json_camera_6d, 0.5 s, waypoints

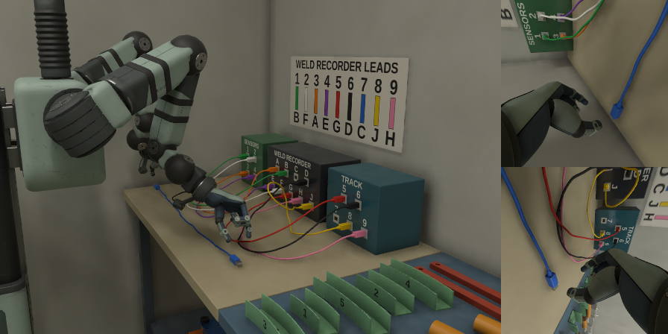R -28 156 1062, 30 88 -37, 89 -11 45, 24, tips 13 14 104, 13 64 105, 6 37 62, -8 34 55. L -313 20 1621, -30 61 74, -89 11 -45, 23, tips 13 -14 104, 12 -65 105, 6 -36 63, -8 -34 55. Base. Camera 466, 0 -97 -24
{"right": {"position": [-0.028, 0.156, 1.062], "rotation": [-0.355, 0.458, 0.815, 0.886, -0.112, 0.449], "gripper": 0.024, "thumb": [0.013, 0.014, 0.104], "index": [0.013, 0.064, 0.105], "middle": [0.006, 0.037, 0.062], "ring": [-0.008, 0.034, 0.055]}, "left": {"position": [-0.313, 0.020, 1.621], "rotation": [0.353, 0.787, -0.506, -0.886, 0.108, -0.451], "gripper": 0.023, "thumb": [0.013, -0.014, 0.104], "index": [0.012, -0.065, 0.105], "middle": [0.006, -0.036, 0.063], "ring": [-0.008, -0.034, 0.055]}, "base": [0.000, 0.000, 0.000]}

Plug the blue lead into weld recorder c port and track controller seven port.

{"right": {"position": [-0.037, 0.168, 1.056], "rotation": [-0.344, 0.457, 0.820, 0.894, -0.107, 0.435], "gripper": 0.024, "thumb": [0.013, 0.015, 0.104], "index": [0.012, 0.065, 0.105], "middle": [0.005, 0.037, 0.061], "ring": [-0.008, 0.034, 0.055]}, "left": {"position": [-0.325, 0.031, 1.618], "rotation": [0.368, 0.788, -0.494, -0.878, 0.119, -0.464], "gripper": 0.023, "thumb": [0.013, -0.014, 0.104], "index": [0.012, -0.065, 0.105], "middle": [0.006, -0.036, 0.063], "ring": [-0.008, -0.034, 0.055]}, "base": [0.000, 0.000, 0.000]}
